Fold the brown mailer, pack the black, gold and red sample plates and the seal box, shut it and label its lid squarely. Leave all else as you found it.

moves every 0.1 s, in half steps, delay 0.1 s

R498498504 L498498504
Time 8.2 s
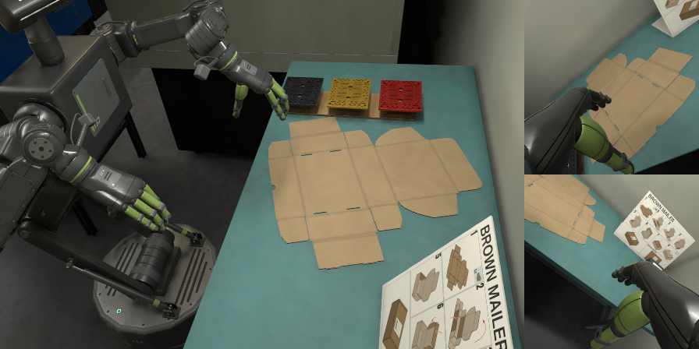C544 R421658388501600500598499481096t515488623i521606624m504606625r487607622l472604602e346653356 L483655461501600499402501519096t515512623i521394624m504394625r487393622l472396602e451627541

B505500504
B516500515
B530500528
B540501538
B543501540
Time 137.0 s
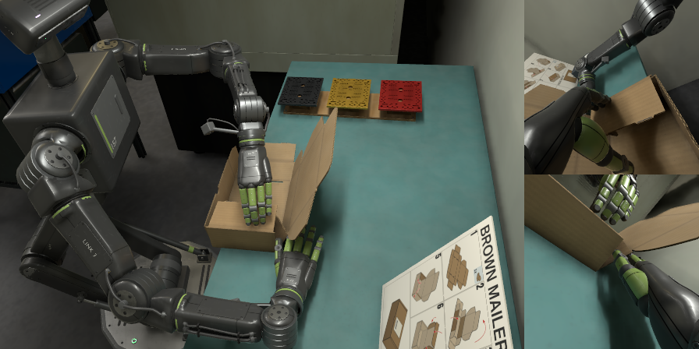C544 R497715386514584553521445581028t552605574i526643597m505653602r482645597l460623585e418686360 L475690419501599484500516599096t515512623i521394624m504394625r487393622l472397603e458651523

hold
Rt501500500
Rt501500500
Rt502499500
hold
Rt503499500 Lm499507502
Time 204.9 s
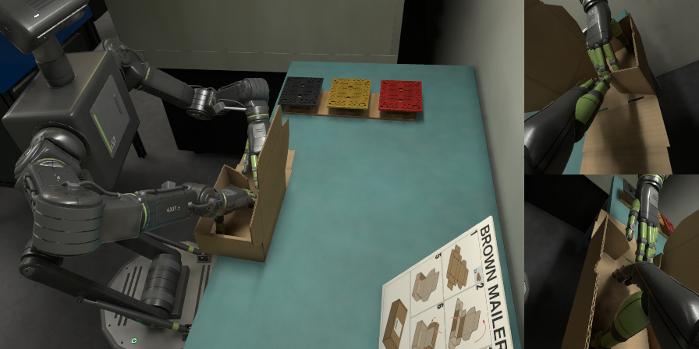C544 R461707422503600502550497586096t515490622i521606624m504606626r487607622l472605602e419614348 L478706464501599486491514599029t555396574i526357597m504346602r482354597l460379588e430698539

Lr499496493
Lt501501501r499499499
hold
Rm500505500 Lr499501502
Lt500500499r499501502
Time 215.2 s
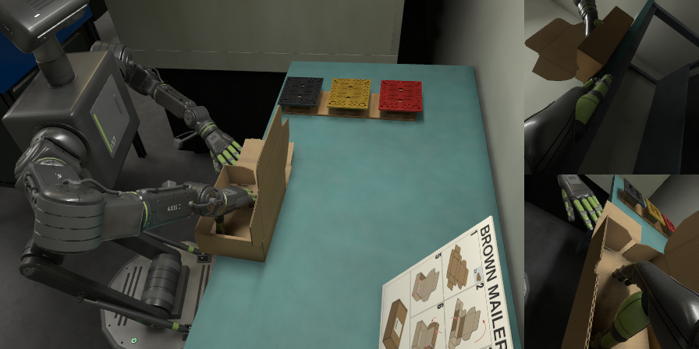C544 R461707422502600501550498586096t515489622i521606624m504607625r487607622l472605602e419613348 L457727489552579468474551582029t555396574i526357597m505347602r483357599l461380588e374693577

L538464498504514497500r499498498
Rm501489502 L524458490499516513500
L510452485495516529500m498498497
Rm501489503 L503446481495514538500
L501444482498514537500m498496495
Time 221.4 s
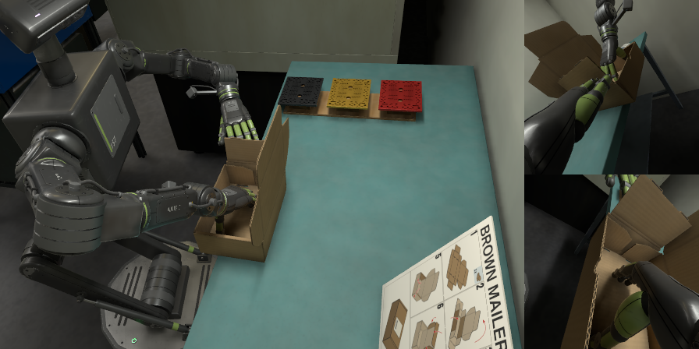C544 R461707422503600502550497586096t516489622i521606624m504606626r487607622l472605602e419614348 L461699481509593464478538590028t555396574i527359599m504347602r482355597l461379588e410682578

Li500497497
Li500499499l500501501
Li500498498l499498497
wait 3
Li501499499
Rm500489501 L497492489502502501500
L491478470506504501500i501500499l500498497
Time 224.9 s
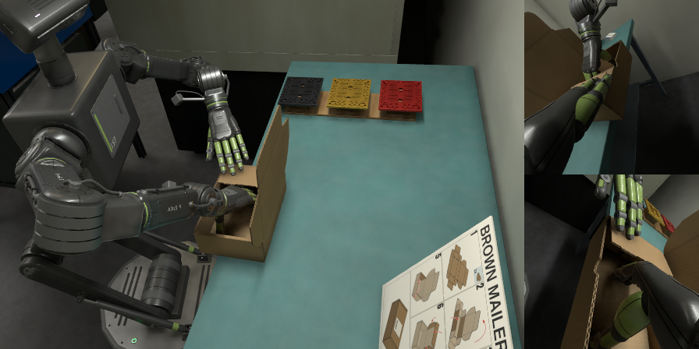C544 R461707422502600502550497587096t516489622i521606624m504607625r487607622l472605602e419614348 L454697469504598482477518596029t555396574i527356597m505347602r482355597l461379588e426685566

hold
Lm501503504
hold
Lm501503504
hold
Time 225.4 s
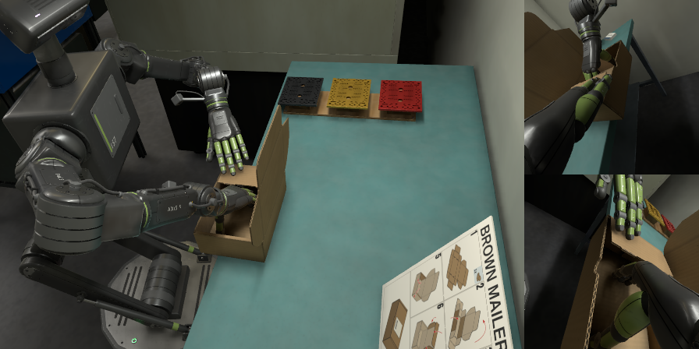C544 R461707422502600502550497587096t516489622i521606624m504607625r487607622l472605602e419614348 L454697469504598482477518596029t555396574i527356597m505347603r482355597l461379588e426685566

Lm500504504
Lm500505505
hold
Lm500502502
hold
hold
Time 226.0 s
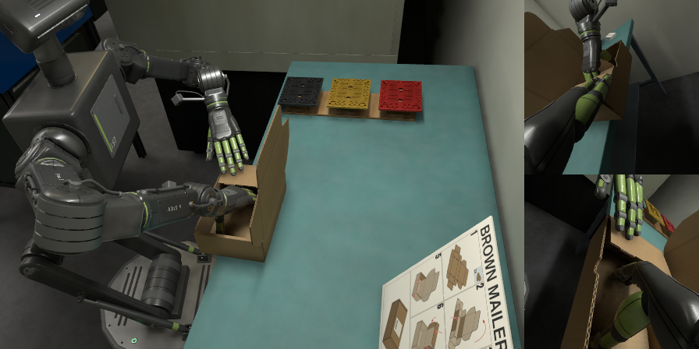C544 R461707422502600502550497587096t516489622i521606624m504607625r487607622l472605602e419614348 L454698469504598482477518596029t555396574i527356597m504348603r482355597l461379588e426685566

Lm501502502
hold
Lm501502502
hold
Lm500502502
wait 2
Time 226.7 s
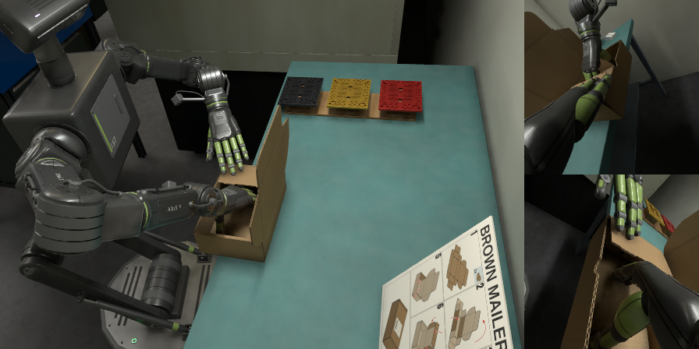C544 R461707422502600502550497587096t516489622i521606624m504607625r487607622l472605602e419614348 L454698469504598482477518596029t555396574i527356597m504347602r482355597l461379588e426685566

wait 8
Lm501501502
Rm500488501
hold
Lm500501500
Lm500501501l500501501
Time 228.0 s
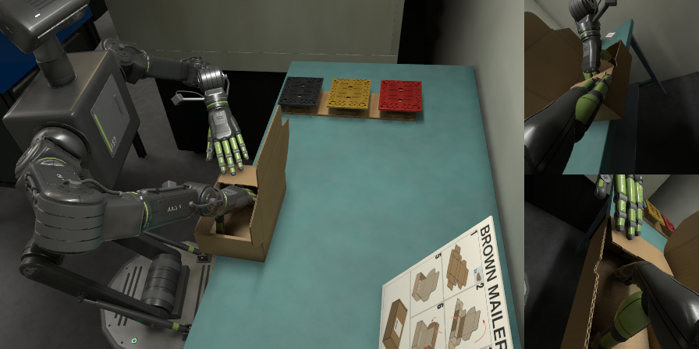C544 R461707422502600501550498587096t516489622i521606624m504606625r487607622l472605602e419613348 L454698469504598482477518596030t555396574i527356597m505346602r482355597l461379588e426685566

Rm501488502 L501500498501500503500l499498497
R494510490 L510502494501500507500m500503503
R493498487 L520500493499500511500
R494478483m501488503 L516500495499500511500m499503503
R494456478t499499501m500491502 L506500497m498503503
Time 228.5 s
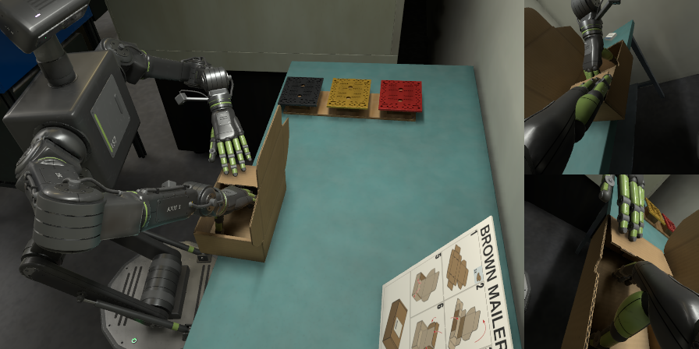C544 R461707421501600501550498586096t518491623i521606624m504603625r487607622l472605602e418613348 L456698468500598481476518595029t555396574i527356597m506346601r482355597l460380588e427685564

R487436482500504500500t497497501m499505500 Ll500498497
R479424484503508499500t497497500m499510498 Lm498503504
R478416486504508497500m500510498 Lm498503504
R478412490503508499500m500506499 L499500502m498503503
R487410495 Lm498502502
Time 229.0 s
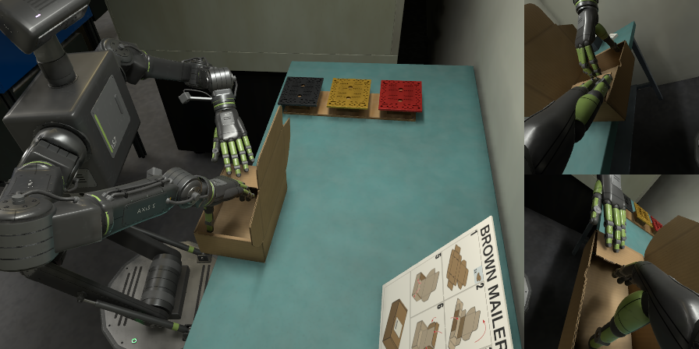C544 R457690416502600502554497584096t516488623i521606624m504604626r487607622l472605602e402610340 L457698467498598481476518595029t555396574i527356597m504347603r482355597l461380588e427685564

R494414499500502500500 L499500502502500501500
R499446502
Lm499501501
R499498502
hold
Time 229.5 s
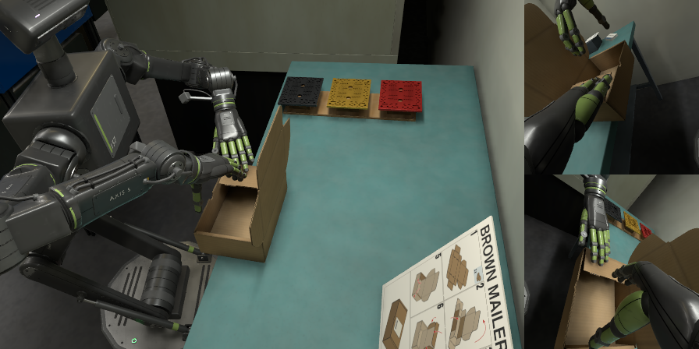C544 R456673415502600503556496582096t516488623i521606624m504606626r487607622l472605602e394609338 L457698467497598481476518595029t555396574i527356597m504347602r482355597l461380588e427685564

hold
R498498499
R500496491500502500500
R503494481499506497500
R502492471499508497500 L500500500
R500490466499510497500e468516487 Lm499501502
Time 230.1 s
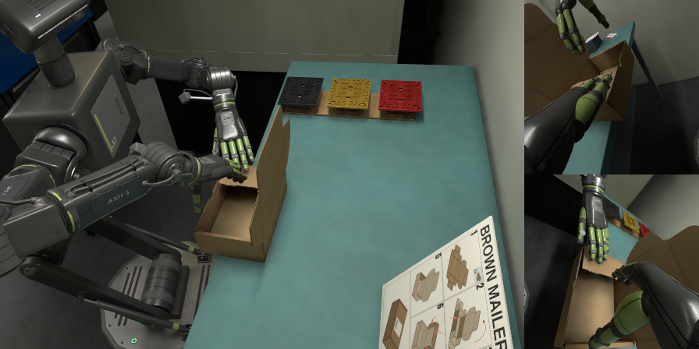C544 R456673413503600503558496581096t516488623i521606624m504606626r487607622l472605602e392611337 L457698467497598481476518595029t555396574i527356597m504347602r482355597l461380588e427685564

R502490460499510497500e465522485
R500492454501512498500e461532483
R498492453503512499500e460540482 Lm500502502
R497494455504512497500e461550483 Lm500502502
R495498459504510497500e466562483
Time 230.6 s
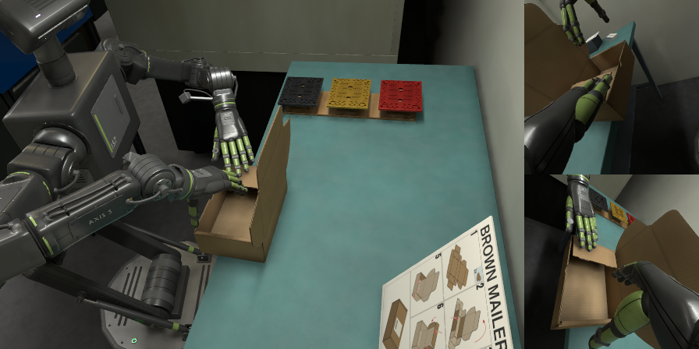C544 R457671401505600504566494575096t516488623i521606624m504606626r487607622l472605602e382619332 L457698467497598481476518595029t555396574i527356597m504346602r482355597l461380588e428685564

R495502468505508498500e473564487 Lm500501501
R494506478508504502500e482570490
R495508488508500502500
R498508499509496500500e507582499
R499510513508492502500e517578502
